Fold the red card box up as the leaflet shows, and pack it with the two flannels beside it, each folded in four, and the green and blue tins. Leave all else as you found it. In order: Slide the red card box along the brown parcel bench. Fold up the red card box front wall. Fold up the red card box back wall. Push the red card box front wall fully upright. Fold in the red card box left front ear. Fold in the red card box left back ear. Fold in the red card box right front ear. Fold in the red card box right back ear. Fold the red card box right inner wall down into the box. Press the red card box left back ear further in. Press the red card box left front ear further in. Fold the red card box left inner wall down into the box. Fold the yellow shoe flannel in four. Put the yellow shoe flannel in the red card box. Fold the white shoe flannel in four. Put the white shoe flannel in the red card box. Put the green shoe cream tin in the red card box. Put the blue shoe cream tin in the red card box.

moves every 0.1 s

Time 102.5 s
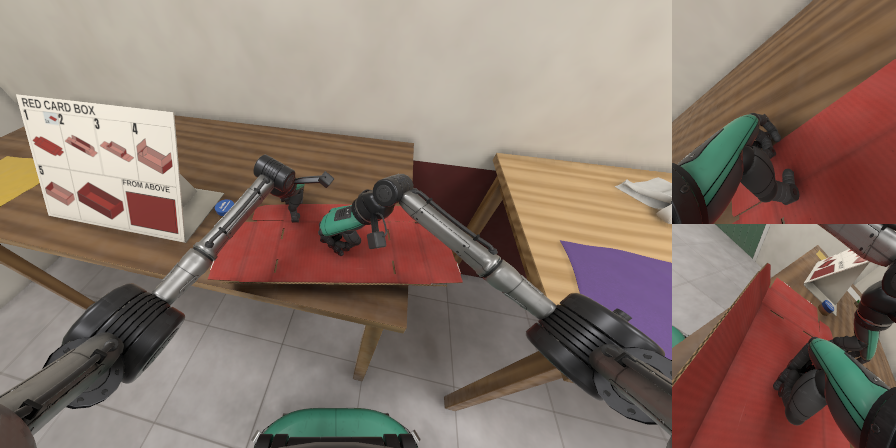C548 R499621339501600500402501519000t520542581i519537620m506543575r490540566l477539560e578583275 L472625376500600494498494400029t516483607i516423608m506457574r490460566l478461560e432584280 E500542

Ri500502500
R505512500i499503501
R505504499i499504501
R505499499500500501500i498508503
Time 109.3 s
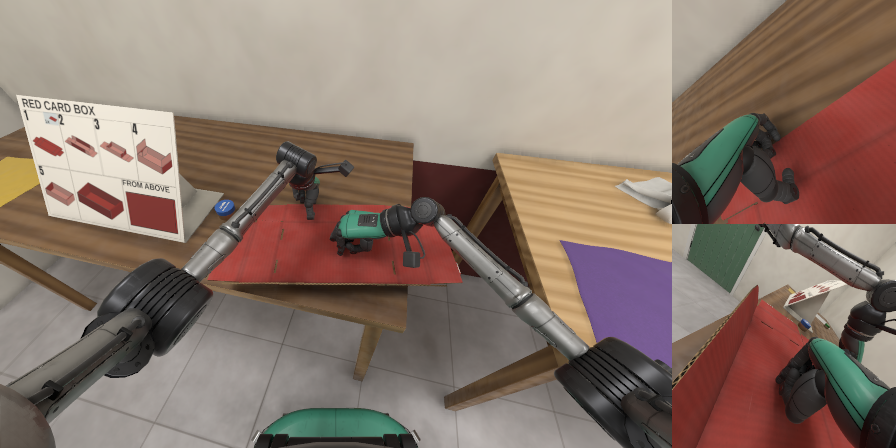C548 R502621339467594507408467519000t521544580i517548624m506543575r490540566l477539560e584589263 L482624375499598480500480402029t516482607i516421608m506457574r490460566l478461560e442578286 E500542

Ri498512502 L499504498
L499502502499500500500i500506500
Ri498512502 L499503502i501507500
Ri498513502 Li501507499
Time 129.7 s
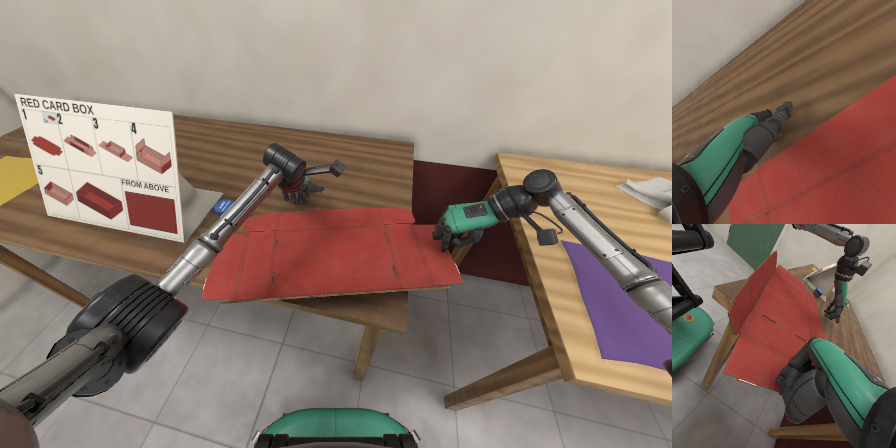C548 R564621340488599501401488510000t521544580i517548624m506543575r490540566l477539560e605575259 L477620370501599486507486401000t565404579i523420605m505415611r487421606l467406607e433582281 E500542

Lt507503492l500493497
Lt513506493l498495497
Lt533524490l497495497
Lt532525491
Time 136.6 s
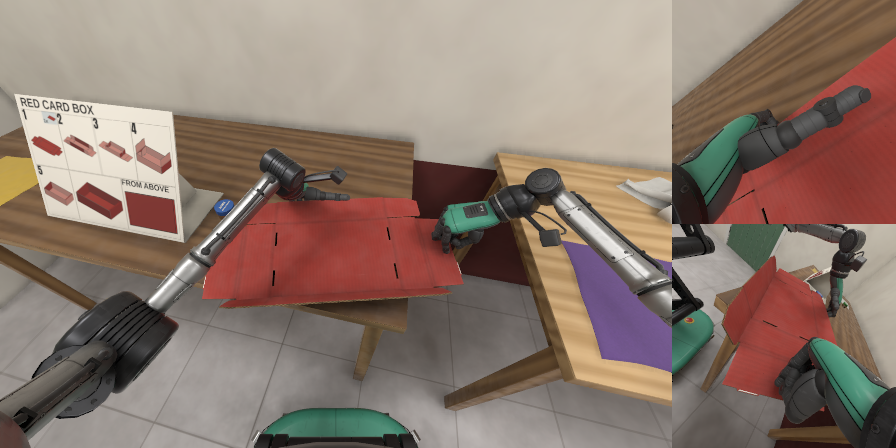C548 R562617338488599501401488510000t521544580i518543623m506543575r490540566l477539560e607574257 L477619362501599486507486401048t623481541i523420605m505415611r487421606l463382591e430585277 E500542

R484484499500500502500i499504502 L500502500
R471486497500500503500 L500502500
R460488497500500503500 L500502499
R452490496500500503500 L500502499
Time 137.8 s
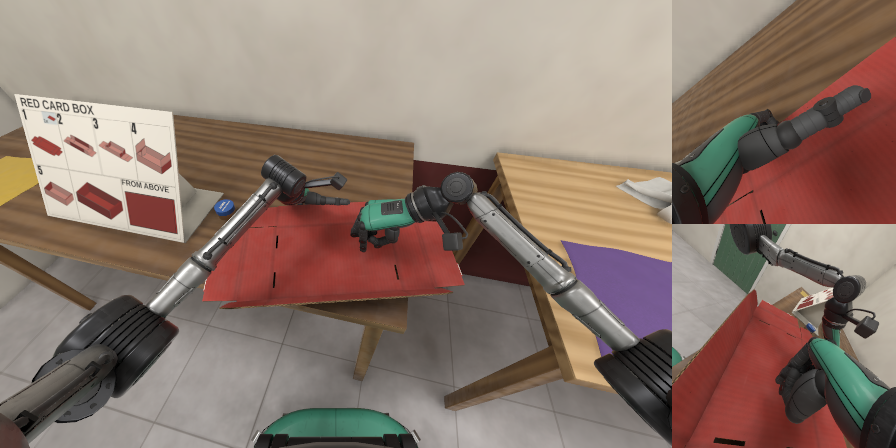C548 R513610332475597501404475510000t521544580i517548624m506543575r490540566l477539560e593583263 L478622362501599486507486401048t623481541i523420605m505415611r487421606l463382591e430586276 E500542

R470507493501500504500 L500501499
R473508493501500503500 L500501499
R477507494500500502500 L500501500
R486504496500500502500
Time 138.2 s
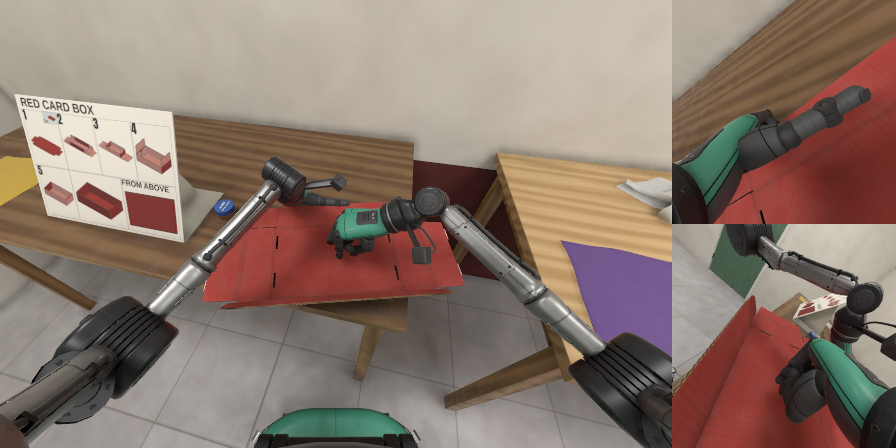C548 R501613330470596502405470510000t521544580i517548624m506543575r490540566l477539560e588587263 L477622361501599486507486401048t623481541i523420605m505415611r487421606l463382591e430586275 E500542

hold
hold
hold
hold
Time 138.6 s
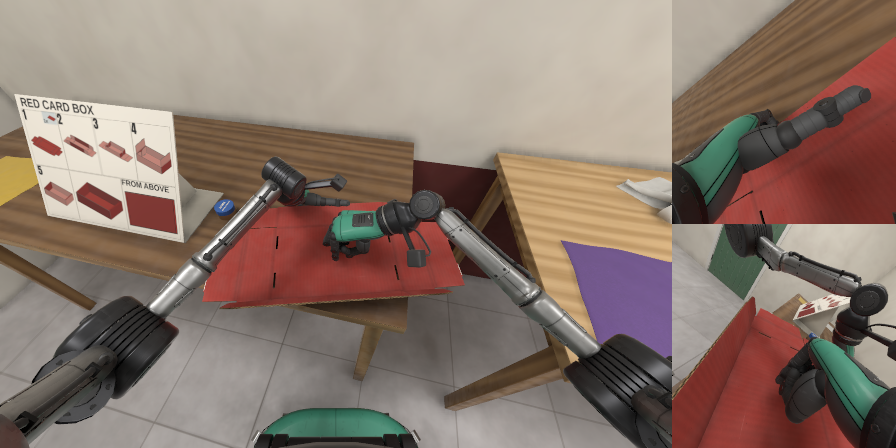C548 R499613329469595502405469510000t521544580i517548624m506543575r490540566l477539560e587587263 L478622361501599486507486401048t623481541i523420605m505415611r487421606l463382591e430586275 E500542

hold
R500502500 L500500499
R500505500
R500507501
R500508501 L500500499
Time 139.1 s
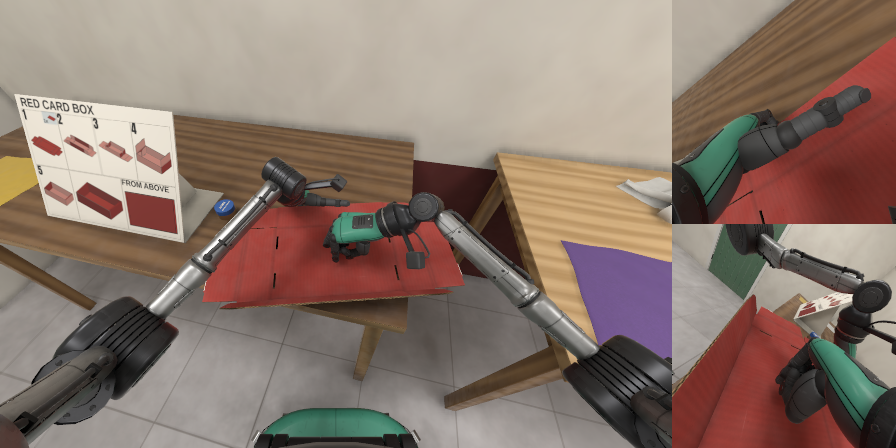C548 R499615330469595502405469510000t521544580i517548624m506543575r490540566l477539560e587588263 L478623361501599486507486401048t623481541i523420605m505415611r487421606l463382591e430586275 E500542

R500508501 L500501499
R500509501
R500509501
R500508500 L500500499
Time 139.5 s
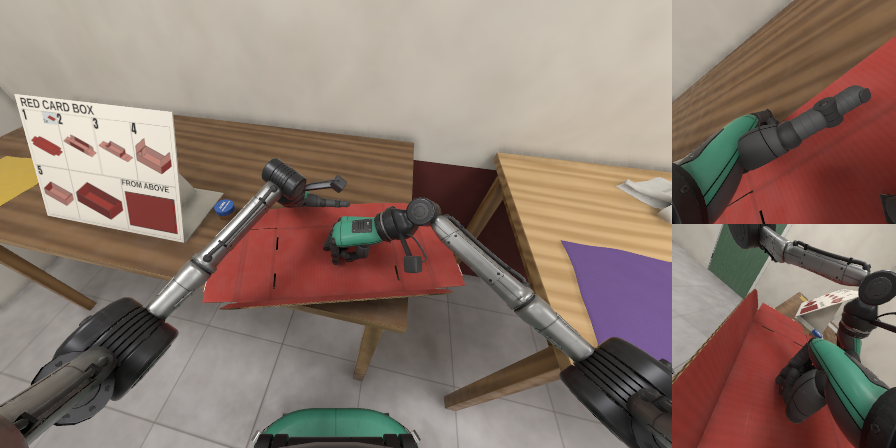C548 R499619330469595502405469510000t521544580i517547624m506543575r490540566l477539560e586589262 L478623361501599486507486401048t623481541i523420605m505415611r487421606l463382591e430587275 E500542

R500508500i500501500
R500509501 L500500500
hold
R501508500i499503501
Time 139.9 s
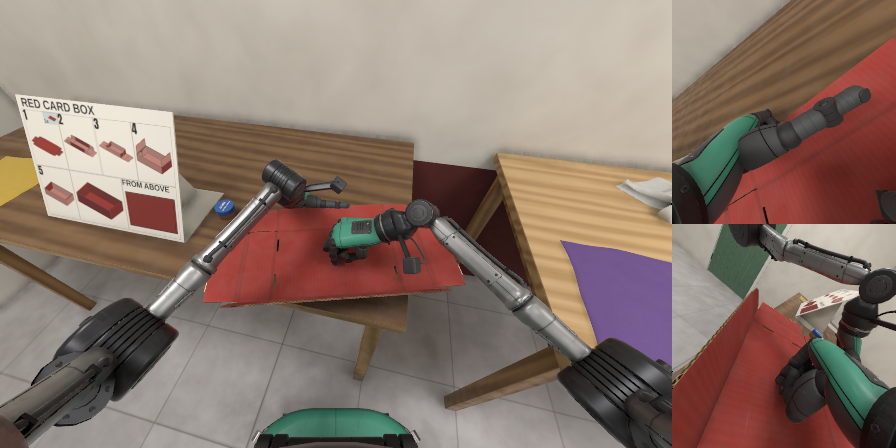C548 R499620331468595503406468510000t521544580i518547624m506543575r490540566l477539560e585589262 L477624361501599485507485401049t623481541i523419605m505415611r487421606l463382591e430587275 E500542

Ri499504501
R501507500
R501508500
R501511500i499506502
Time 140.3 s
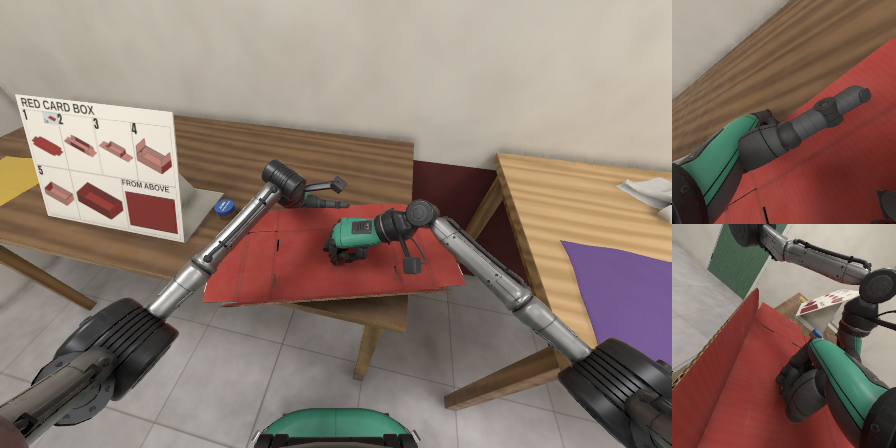C548 R499620331468595503406468510000t521544580i517548624m506543575r490540566l477539560e585589262 L477624361501599485507485401049t623481541i523419605m505415611r487421606l463382591e430587275 E500542

R501515500i500501501
R500516500i499506502
R500516500i499503501
Ri499501500
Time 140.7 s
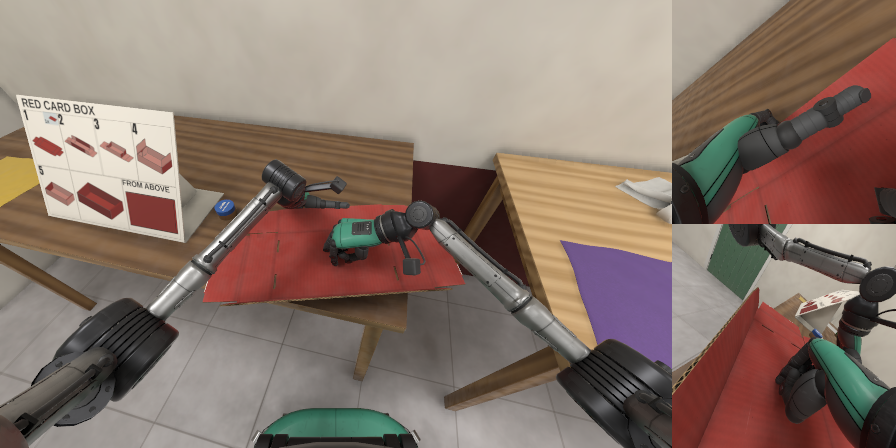C548 R499621331468595503406468510000t521544580i517547624m506543575r490540566l477539560e585589263 L477624361501599485507485401049t623481541i523418606m505415611r487420607l463382591e430587275 E500542

Ri499503501
R501515500i499504501
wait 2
Ri499504501
Ri500499500
Ri499502501
Ri500501501 Li500502499
Ri500499499
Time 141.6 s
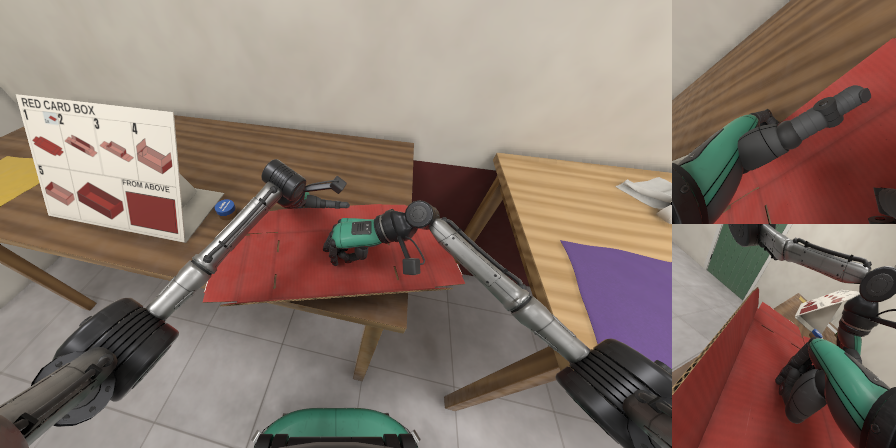C548 R499621331468595503406467510000t521544580i517547624m506543575r490540566l477539560e585589263 L477624361501599485507485401049t623481541i523419606m505415611r487420607l463382591e430587275 E500542

Ri500497499
hold
L501498501
Ri501494498 L501495501
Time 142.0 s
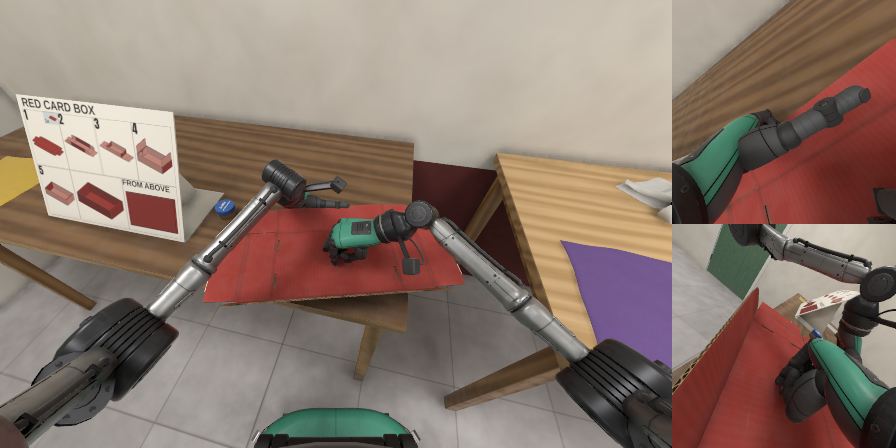C548 R499621331468595503406467510000t521544580i518546624m506543575r490540566l477539560e585589263 L478623361501599485507485401049t623481541i523419606m505415611r487420607l463382591e430587275 E500542

Ri501493497 L500492501
L500489499
L501488497
Ri501495497 L501488495
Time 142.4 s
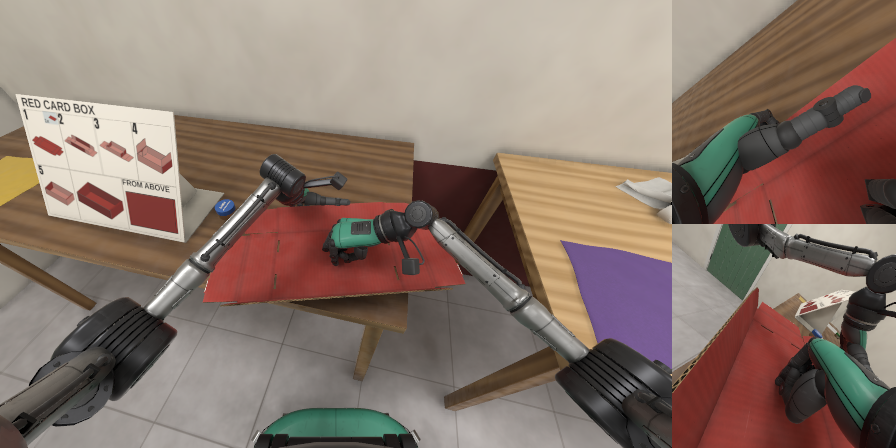C548 R499621331468595503406467510000t521544580i518544623m506543575r490540566l477539560e585589262 L478620360501599485507485401049t623481541i523419606m505415611r487420607l463382591e430587275 E500542

L501489495
L501491495
Ri501496498 L501493495
L500496497
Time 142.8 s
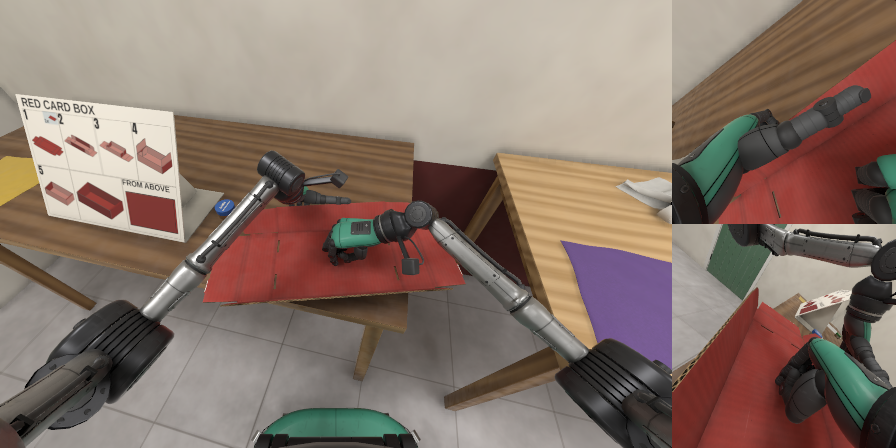C548 R499621331468595503406467510000t521544580i518545623m506543575r490540566l477539560e585589262 L478617357501599486507486401049t623481541i523418606m505415611r487420607l463382591e429587275 E500542

Ri501495498
Ri501491496
Ri501493497
Ri502492497
Ri502492496
Ri501490495 L500499500
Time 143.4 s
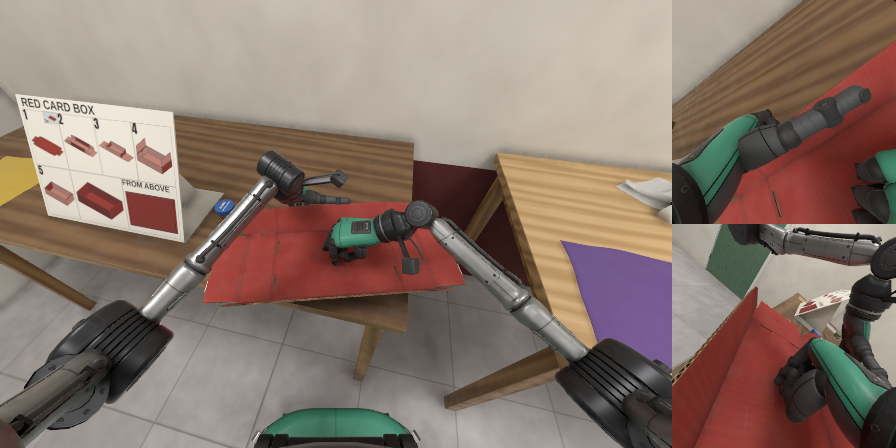C548 R499620332468595503406467510000t521544580i521544623m506543575r490540566l477539560e585589262 L478617357501599486506485401049t623481541i523418606m505415611r487420607l463382591e428587274 E500542

Ri500488494 L496498497
Ri499490495 L492497493
Ri501491495 L492496490e488501494
Ri501494497 L495496488
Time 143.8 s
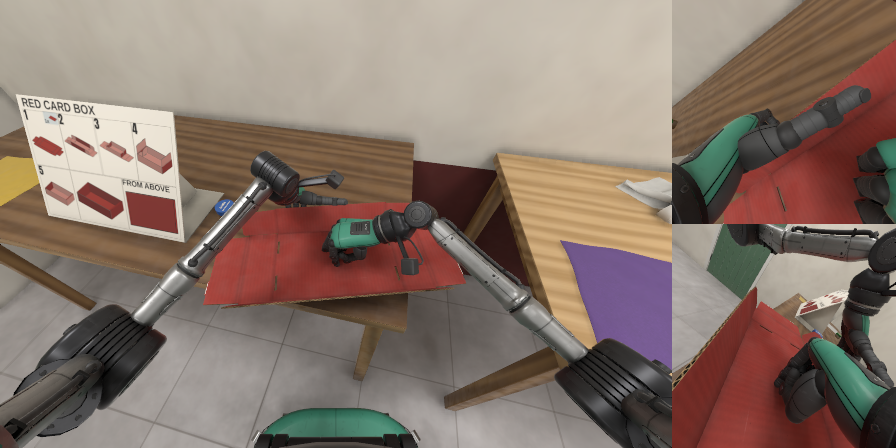C548 R498621331468595503406468510000t521544580i519541622m506543575r490540566l477539560e585589263 L476615355501599486506486401050t623481541i524418606m505415611r487419607l463382591e426587273 E500542

L498496488
L499497489
L499499493
Ri501495498
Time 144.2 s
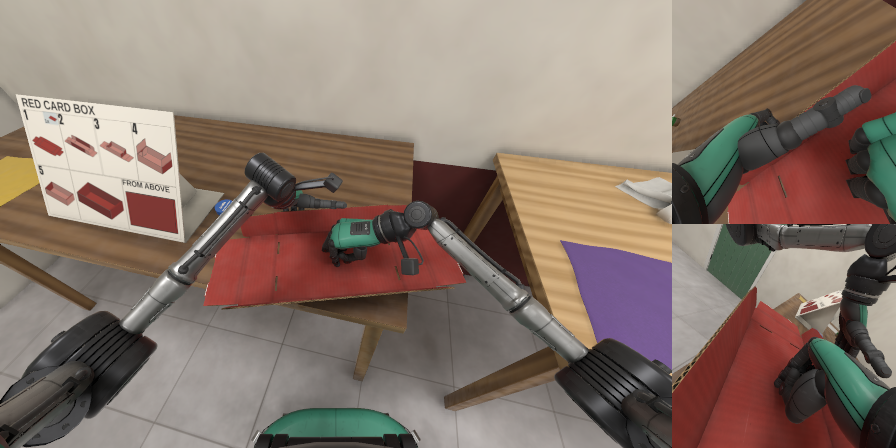C548 R498621331468595503406468510000t521544580i519540621m506543575r490540566l477539560e585589263 L475613351501599486506486401050t623481541i524418605m505415611r487419607l463382591e423588271 E500542

Ri501496498
Ri501495497
Lt499494503
Ri499496498 L500501499t496486506
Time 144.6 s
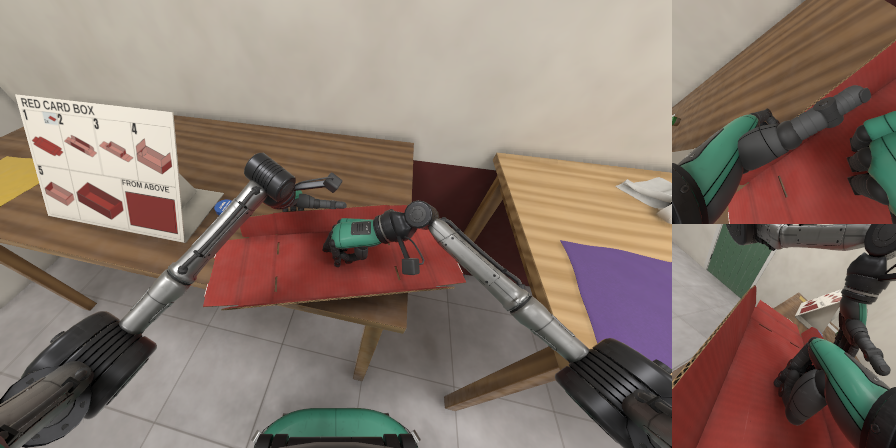C548 R499621331468595502406468510000t520542581i519541622m506543575r490540566l477539560e585589263 L475613351501599486506486401048t623479542i523418605m505415611r487419606l463382591e423588271 E500542

R502514499500500498500 Lt493476511
Ri500496498 Lt492478510
Ri500497498 Lt491482508
Ri500498499
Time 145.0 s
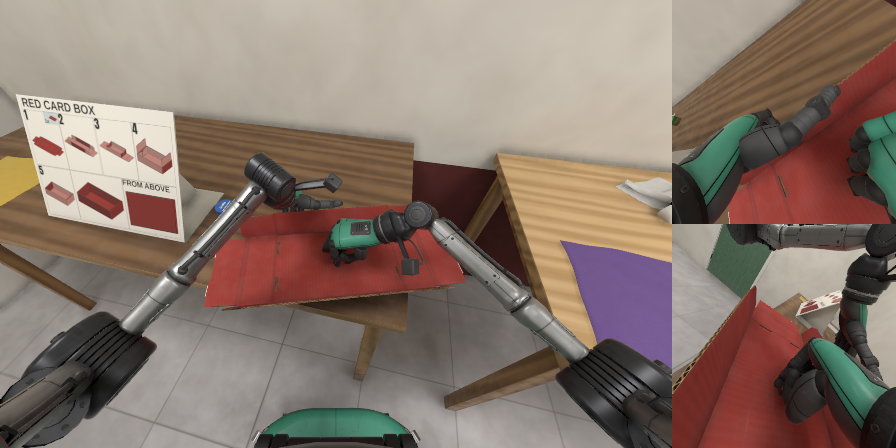C548 R499621331468595503406468510000t521543581i519540622m506543575r490540566l477539560e585589263 L475613350501599486506486401022t614453553i523418605m505415611r487419606l463382591e423588271 E500542

Ri499499499
Ri499501500
hold
Ri498501501
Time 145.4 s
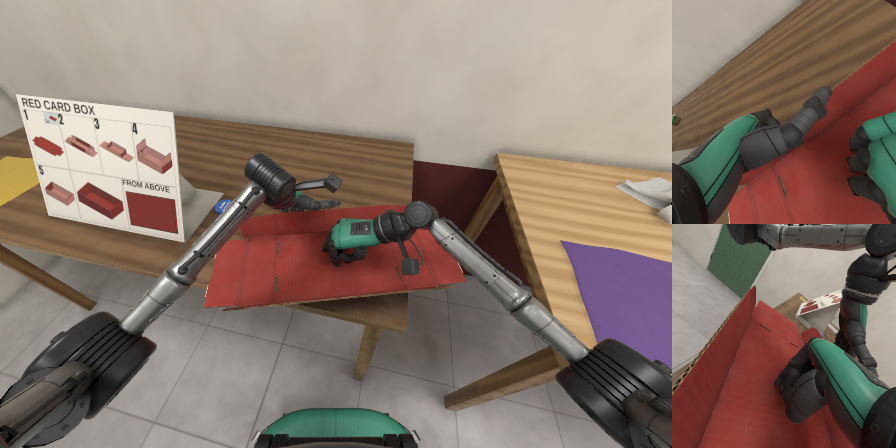C548 R499621331468595503406468510000t521544580i518541621m506543575r490540566l477539560e585589263 L475613350501599486506486401017t611449555i523418605m505415611r487420606l463382591e423588271 E500542

hold
hold
L498501497501499500500t500499499
Ri498502500 L496500494502499500500t500498498
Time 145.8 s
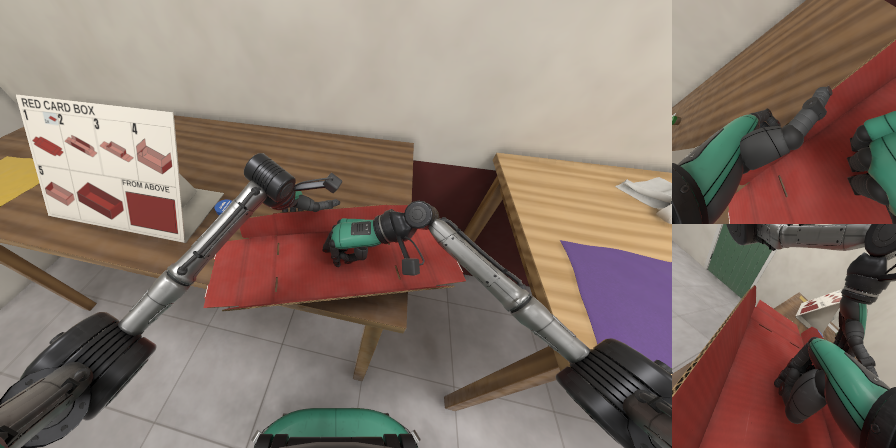C548 R499621331468595503406468510000t521543580i518541622m506543575r490540566l477539560e585589263 L475613350501599486507486401017t611449555i523418605m505415611r487420606l463382591e423588271 E500542

Ri498502500 L496500492502500500500
Ri498503501 L496502490502500500500t500499498
L497503488503500501500t500499498
Ri498502501 L499505487504499501500
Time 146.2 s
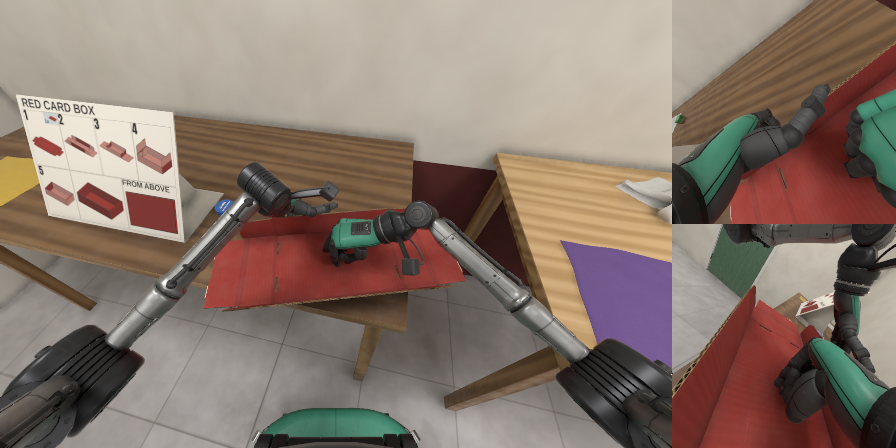C548 R499621331468595503406468510000t521544580i518542622m506543575r490540566l477539560e585589263 L474613346501600491506491401015t611447552i523418605m505415611r487420606l463382591e420590267 E500542

L500506487504499501500t500499498
L500508487503500500500
L500509488503500500500r500501500
Ri498503501 L500510489503500501500i499502500
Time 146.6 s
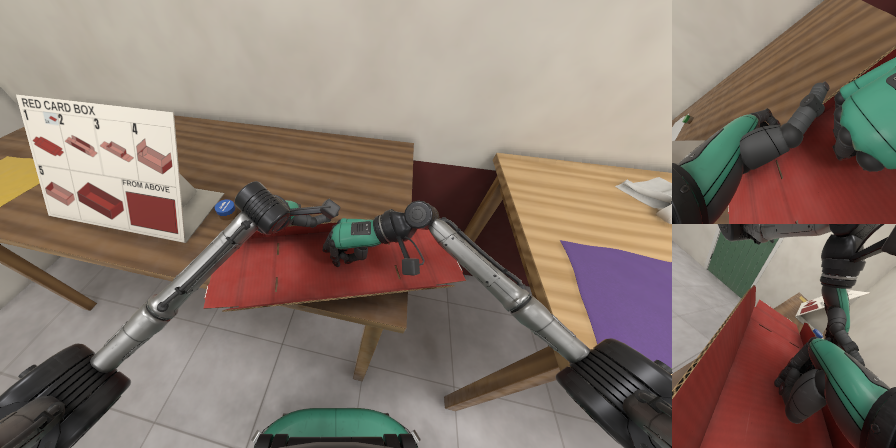C548 R499621331468595503406468510000t521544580i518542622m506543575r490540566l477539560e585589263 L474614342501600497507497400014t611446551i523418605m505415611r487420606l463382591e417592261 E500542

L500510491
L500509493500500500500
L499507496i500502500m500501500
L499506498m500502500
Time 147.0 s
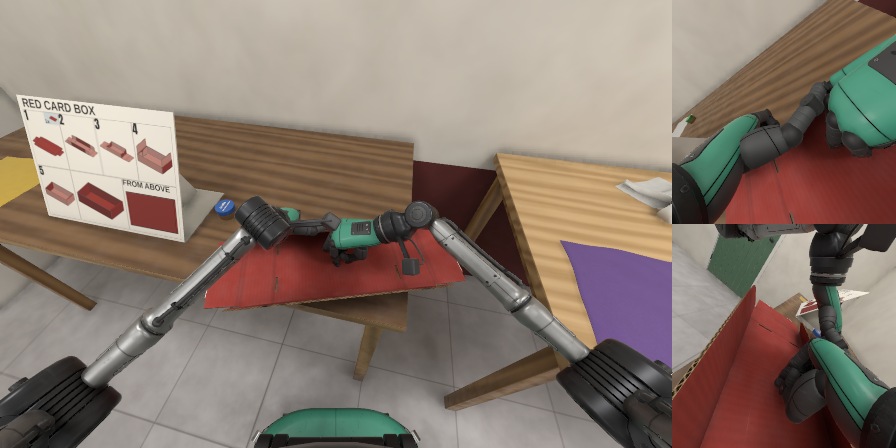C548 R499621331468595503406468510000t521544580i518542622m506543575r490540566l477539560e585589263 L474616339500600501506501400014t611445550i523418605m505415611r487419606l463382591e415593259 E500542

hold
Ri498503501r501500500
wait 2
Rr500501500 Lt503507498i500501500m500503500
Lt498494503
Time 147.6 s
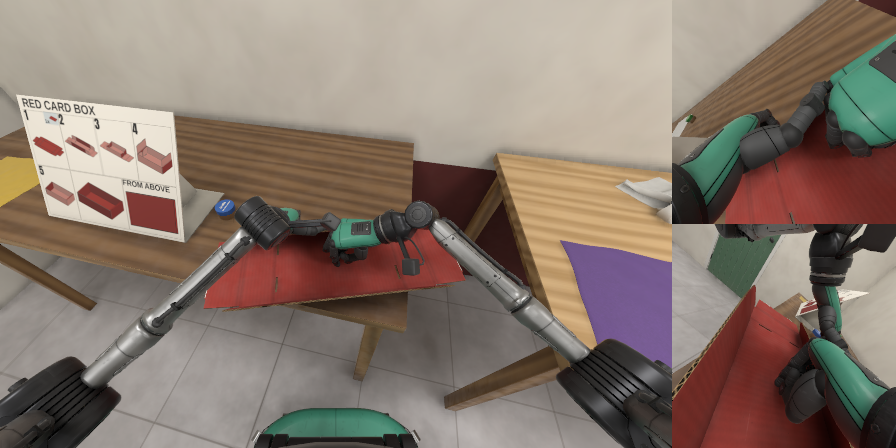C548 R499621331468595503406468510000t521544580i518542622m506543575r490540566l477539560e585589263 L474616339500600501507501400015t611446549i523418605m505415611r487420606l463382591e415593258 E500542

Lt493486507
Ri498502501 Lt492486508
Rr500499500 Lt494492506
L500505499t498498503r500500499
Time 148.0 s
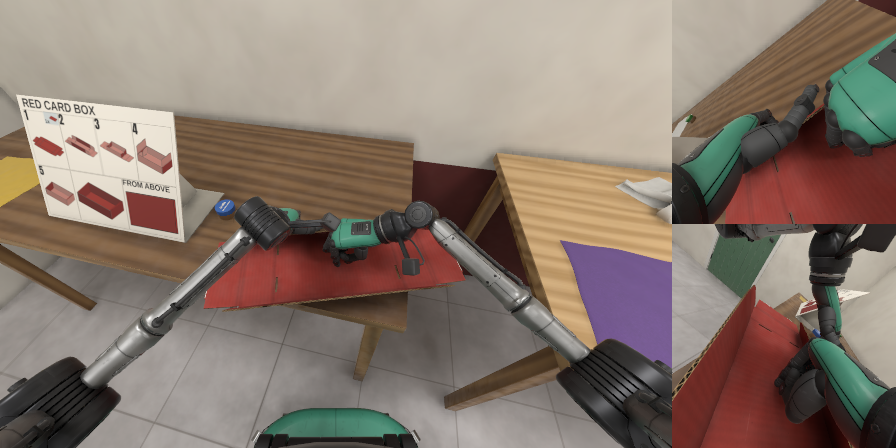C548 R499621331468595503406468510000t521544580i518542622m506543575r490541566l477539560e585589263 L474616339500600501506501400002t604433557i523418605m505415611r487420606l463382591e415593258 E500542

Ri498503501 Lt500499500r500499500
Ri498504501 Lt500500501m500504499r500502500
Lt501501500r500502500
hold
Lt501502500i500500501
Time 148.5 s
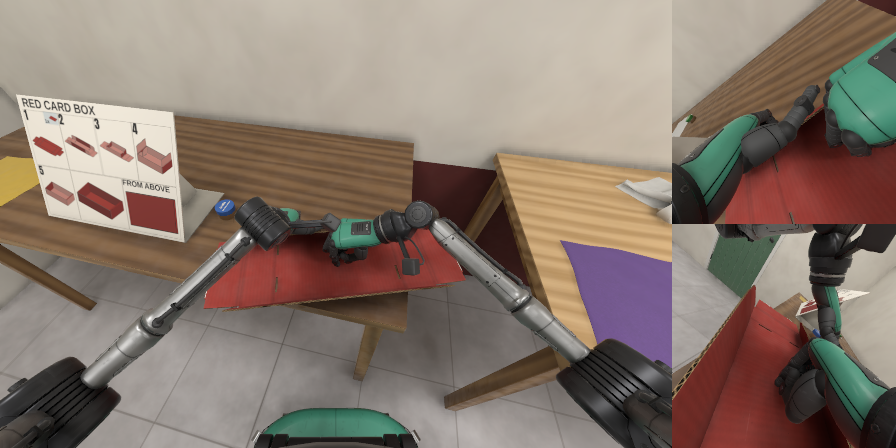C548 R499621331468595503406468510000t521544580i518542622m506543575r490540566l477539560e585589263 L474616339500600501506501400002t605434558i523418605m505415610r487420606l463382591e415593258 E500542

Lt501502500
Ri498503501
Ri498502501 L500505499
L500506499
Ri498501501 L500507498
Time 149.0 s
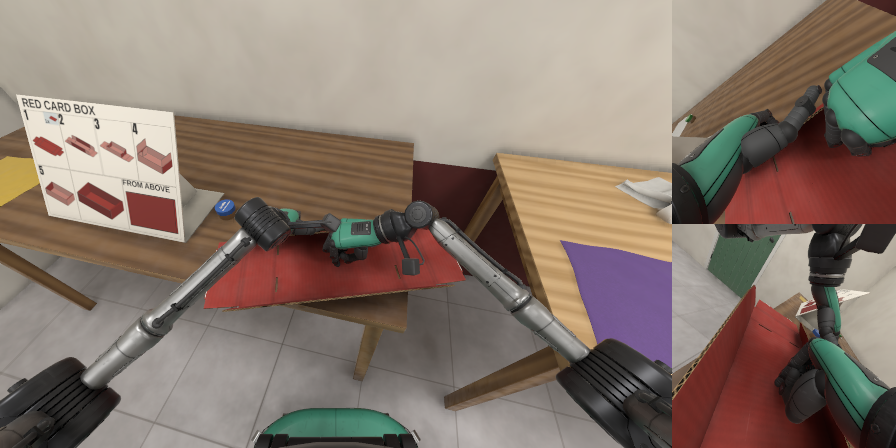C548 R499621331468595503406468510000t521544580i518542622m506543575r490540566l477539560e585589263 L474616339500600501506501400004t606435558i523418606m505416610r487421606l463382591e415593258 E500542

L500507498
Li500502499
Ri498502500
Ri497505501
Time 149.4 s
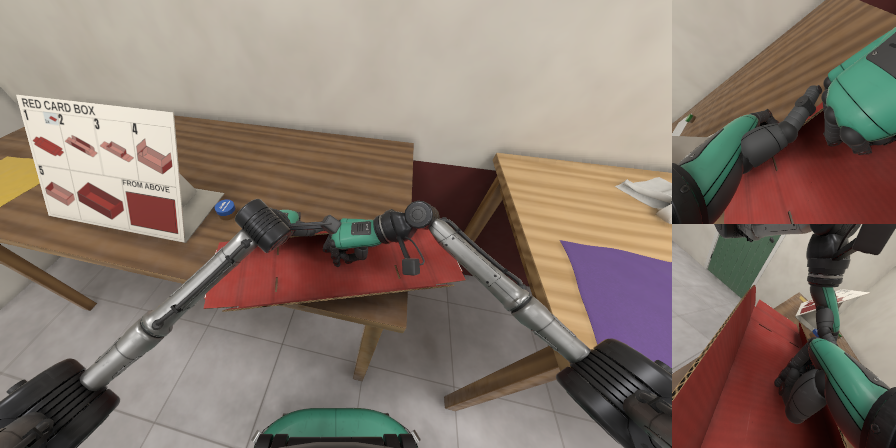C548 R499621331468595503406468510000t521543580i518542622m506543575r490540566l477539560e585589263 L474617339500600501507501400003t606435558i523419605m505416610r487421606l463382591e415593258 E500542

Ri498504501
Ri497505502
hold
Ri498504501
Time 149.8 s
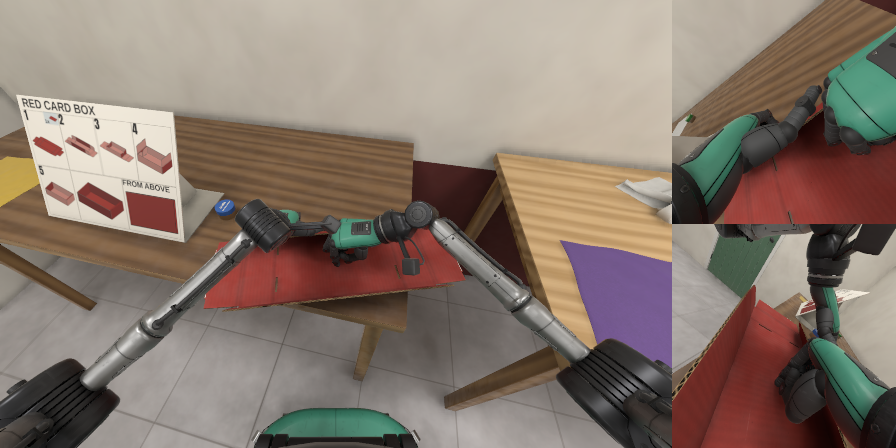C548 R499621331468595503406468510000t521544580i518543622m506543575r490540566l477539560e585589263 L474617339500600501507501400003t606435558i523419605m505416610r487421606l463382591e415593258 E500542

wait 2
Ri497505502
Ri498502501
Ri497504502
Ri498503501
Ri498502501
Ri499501501
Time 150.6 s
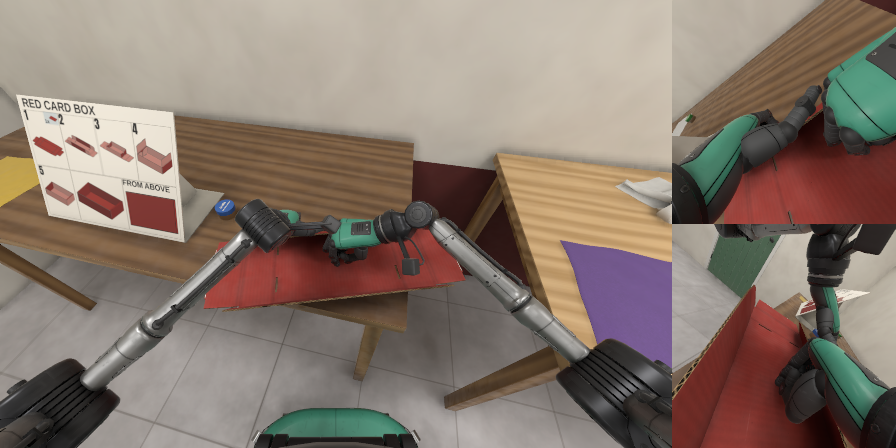C548 R499621331468595503406468510000t521544580i518543622m506543575r490540566l477539560e585589263 L474617338500600501507501400003t606435558i523419605m505416610r487421606l463382591e415593258 E500542

hold
Ri499499499
Ri500499499
hold
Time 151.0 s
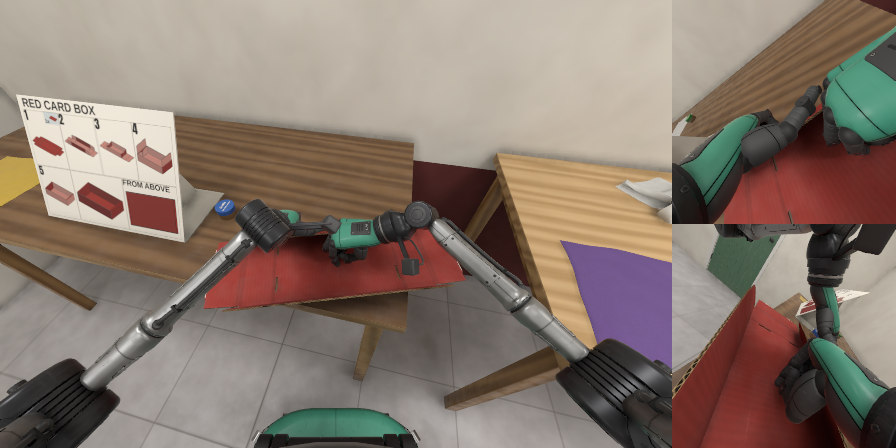C548 R499621331468595503406468510000t521544580i518542621m506543575r490540566l477539560e585589263 L474617338500600501506501400003t606435558i523419605m505416610r487421606l463382591e415593258 E500542

Ri499499500
R503515500
Ri500498499
Ri500497499
hold
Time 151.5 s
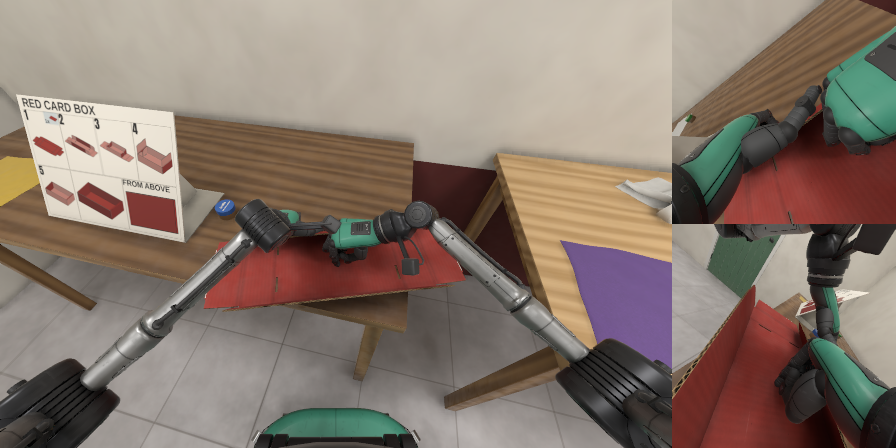C548 R499621331468595503406468510000t521544580i518541622m506543575r490540566l477539560e585589263 L474617338500600501506501400003t606435558i523419605m505416610r487421606l463382591e415593258 E500542

hold
Ri500497498
hold
Ri500498499
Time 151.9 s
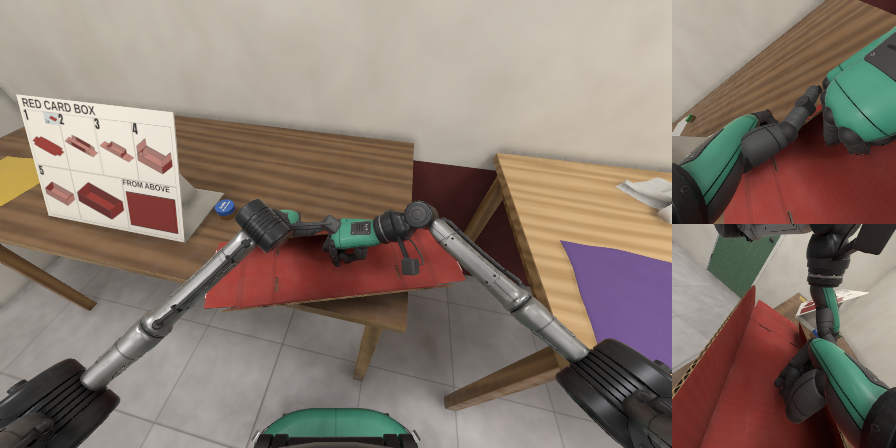C548 R499621331468595503406468510000t521544580i518541622m506543575r490540566l477539560e585589263 L474617338500600501506501400003t606435558i523419605m505416610r487421606l463382591e415593258 E500542

hold
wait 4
Ri500499499
hold
hold
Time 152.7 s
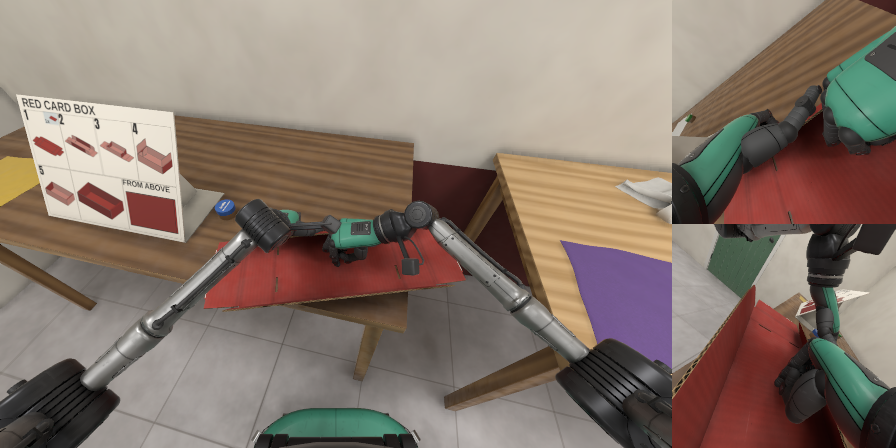C548 R499621331468595503406468510000t521544580i518542622m506543575r490540566l477539560e585589263 L474617338500600501506501400003t606435558i523419605m505416610r487421606l463382591e415593258 E500542

hold
Ri500498499
Ri500497499
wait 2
Ri500497498
hold
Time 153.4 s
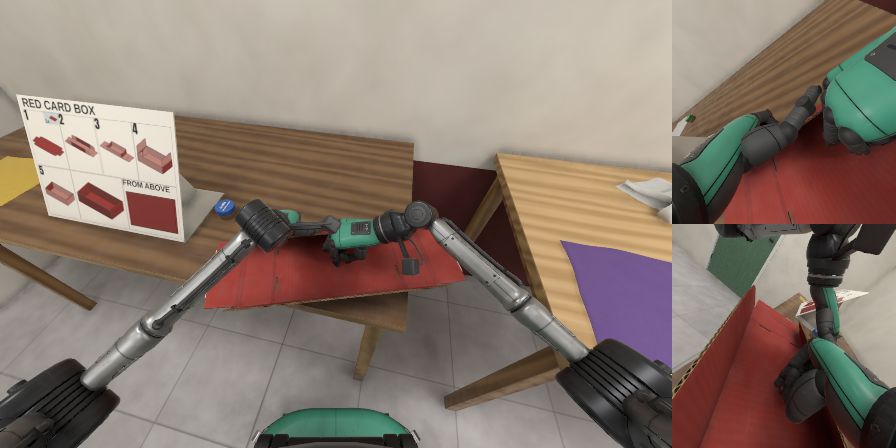C548 R499621331468595503406468510000t521544580i518541622m506543575r490540566l477539560e585589263 L474617338500600501506501400003t606435558i523419605m505416610r487421606l463382591e415593258 E500542

hold
Lm499502500
Ri501496499
Ri501496498
Ri501495498
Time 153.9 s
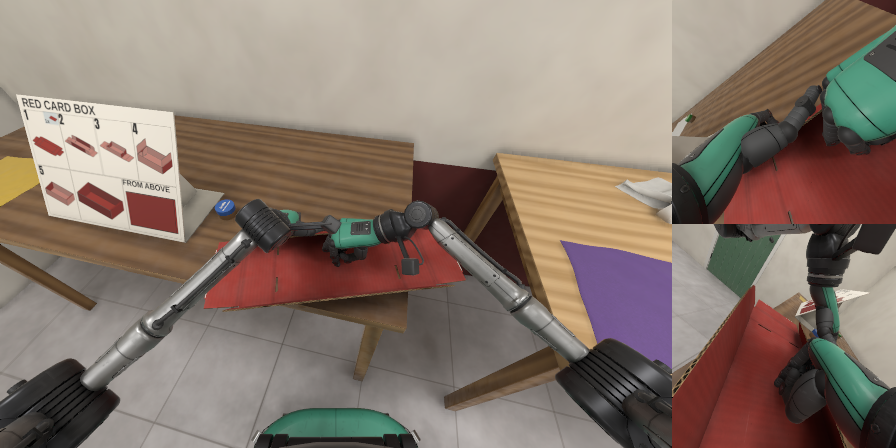C548 R499621331468595503406468510000t521544580i519542622m506543575r490540566l477539560e585589263 L474617338500600501506501400003t606435558i523419605m504416609r487421606l463382591e415593258 E500542

Lm500502501
hold
Lm501500502
hold
Ri500496498 Lm500500501
hold
Ri500497498
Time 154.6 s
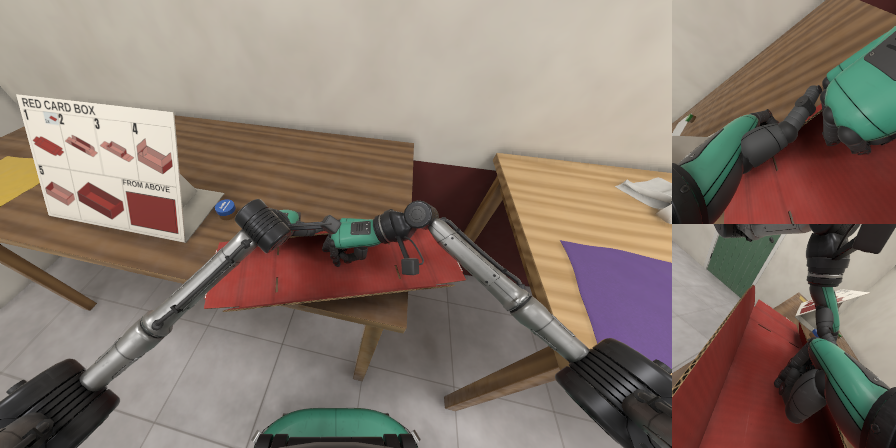C548 R499621331468595503406468510000t521544580i519540622m506543575r490540566l477539560e585589263 L474617338500600501507501400003t606435558i523419605m505415611r487421606l463382591e415593258 E500542

hold
Ri500498499
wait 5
Ri499499499
hold
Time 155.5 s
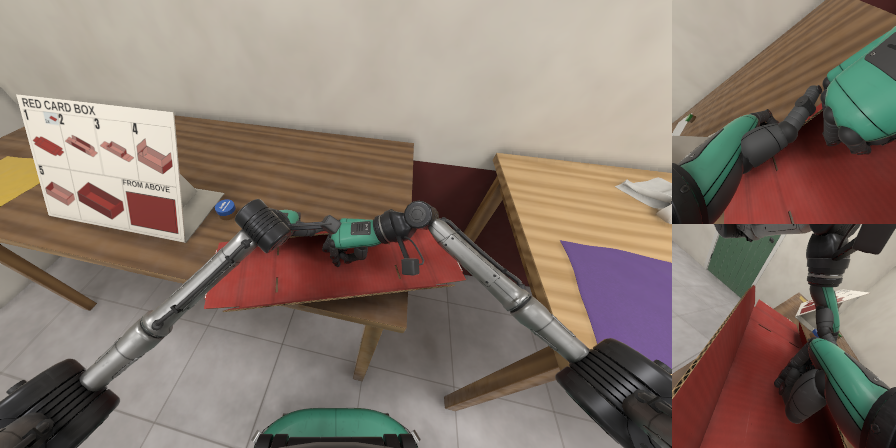C548 R499621331468595503406468510000t521544580i518541622m506543575r490540566l477539560e585589263 L474617338500600501507501400003t606435558i523419605m505415611r487421606l463382591e415593258 E500542

hold
hold
hold
Ri500498499
Ri500497499
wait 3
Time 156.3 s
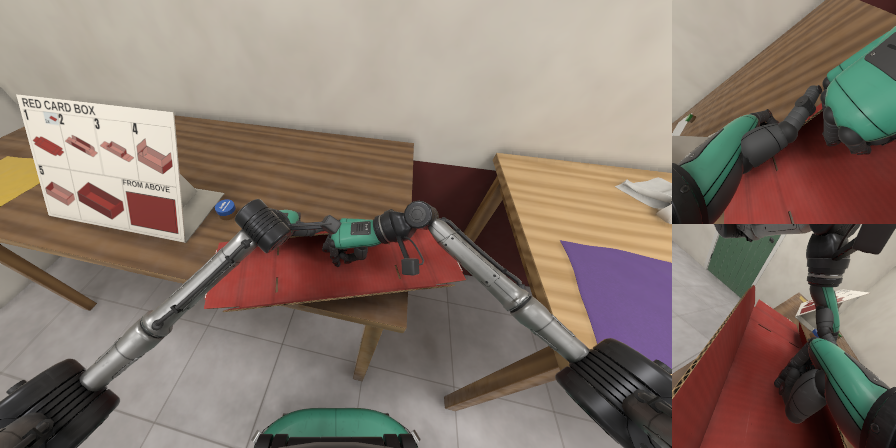C548 R499621331468595503406468510000t521544580i518541622m506543575r490540566l477539560e585589263 L474617338500600501507501400003t606435558i523419605m505415611r487421606l463382591e415593258 E500542

hold
hold
Ri500498499
hold
Ri499499499
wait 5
Ri500498499
hold
Ri500497499
hold
hold
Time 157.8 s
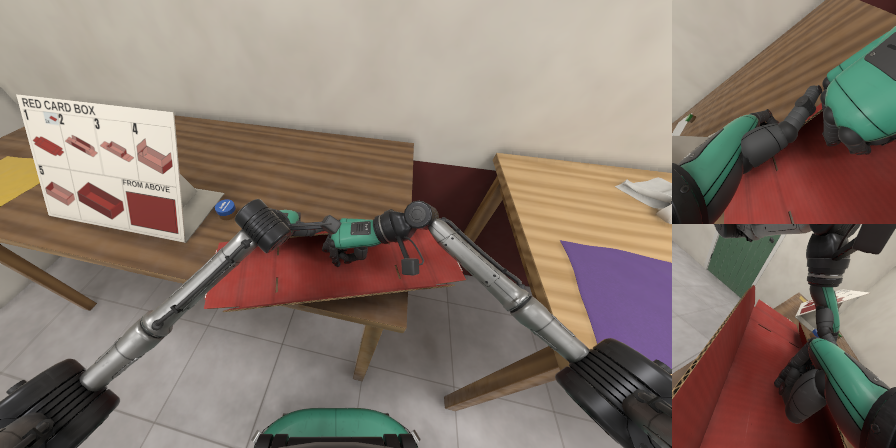C548 R499621331468595503406468510000t521544580i518541622m506543575r490540566l477539560e585589263 L474617338500600501507501400003t606435558i523419605m505415611r487421606l463382591e415593258 E500542

hold
hold
hold
Ri500498499 Lm501501500
hold
Ri500499499
Ri499499499 Lm500501500
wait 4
Ri500498499
Li500499500
Ri500497499 Li500499500
Li500499500
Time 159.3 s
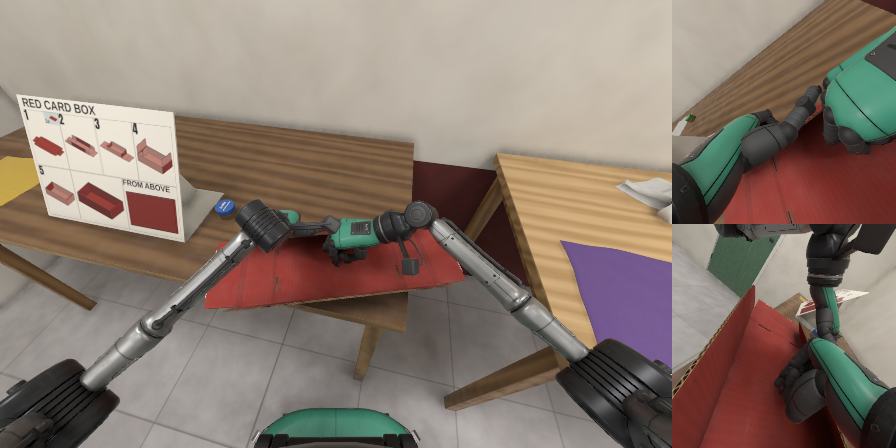C548 R499621331468595503406468510000t521544580i518541621m506543575r490540566l477539560e585589263 L474617338500600501507501400003t606435558i523419605m505415610r487421606l463382591e415593258 E500542

Li500501500
Li500501500
hold
Ri500498499
Ri500499499
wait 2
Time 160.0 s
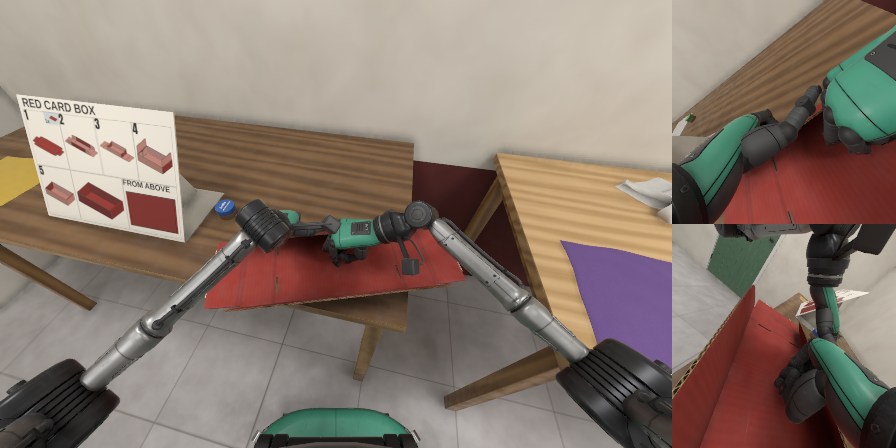C548 R499621331468595503406468510000t521544580i518541621m506543575r490540566l477539560e585589263 L474617338500600501507501400003t606435558i523419605m505415610r487421606l463382591e415593258 E500542

hold
hold
hold
Ri500498499
Ri500497499
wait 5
Ri500498499
hold
hold
Ri500499499
hold
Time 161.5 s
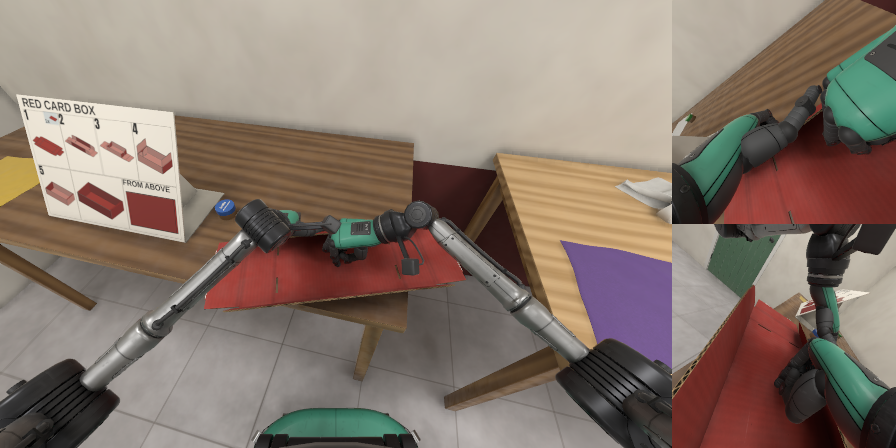C548 R499621331468595503406468510000t521544580i518541621m506543575r490540566l477539560e585589263 L474617338500600501507501400003t606435558i523419605m505415610r487421606l463382591e415593258 E500542

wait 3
Ri500498499
Ri500497499
hold
Ri500497499 L500506499
